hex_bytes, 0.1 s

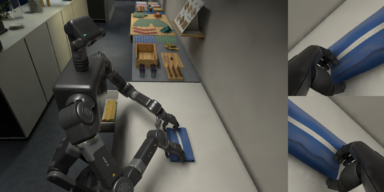R 207 901 618, 7 100 0, 100 -7 3, 46, tips 15 16 124, 21 78 125, 4 78 125, -13 78 121, -27 80 110. L 209 901 815, 7 100 0, -100 7 -5, 46, tips 15 -16 124, 21 -77 125, 4 -78 125, -12 -77 122, -28 -79 109. Base. Camera 1731, 3 61 79, 100 -4 0

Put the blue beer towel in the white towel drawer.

8027FB81180080080082D8008008008008008008008008008008008008008008007FB7FE80F80080080084E800800800800800800800800800800800800800800800800800800
